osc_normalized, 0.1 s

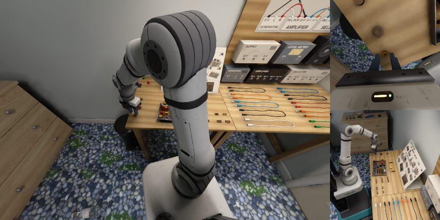R 445 215 37, -1 0 -100, -63 -77 0, 30. Base. Head -14 50. Camera -2 131 552, 62 -15 -77, -24 -97 0

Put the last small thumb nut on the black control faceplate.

[-0.001, 0.000, -0.040, 0.000, 0.001, 0.007, 0.46, 0.000, 0.000, 0.000, 0.000, 0.000]
